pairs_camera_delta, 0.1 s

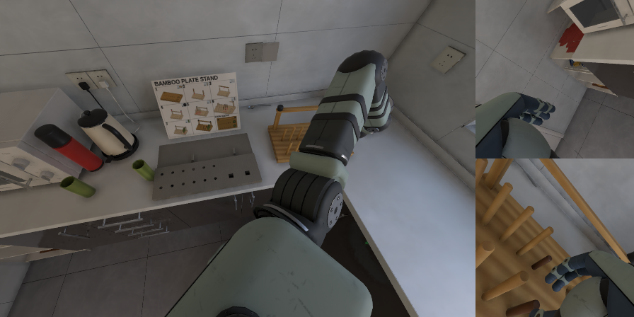R 416 -89 759, 0 55 83, 7 -83 55, 33, tips 13 16 105, 20 62 105, 5 62 105, -8 34 55. L -572 332 195, -1 55 84, 99 10 -6, 81, tips 13 10 103, 18 -89 104, 3 -89 105, -11 -90 102. Base. Head -48 56. Camera 1501, 0 -55 -83

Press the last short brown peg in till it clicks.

R: position x=+2 y=-17 z=+3 grip=+1 thumb thumb_x=+0 thumb_y=+0 thumb_z=+0 index index_x=+0 index_y=+0 index_z=+0 middle middle_x=+0 middle_y=+0 middle_z=+0 ring ring_x=+0 ring_y=+0 ring_z=+0 | L: position x=+0 y=+0 z=+0 | base forward=+0 left=+0 turn_left=+0.0 | head pan=+0.1 tilt=+0.0
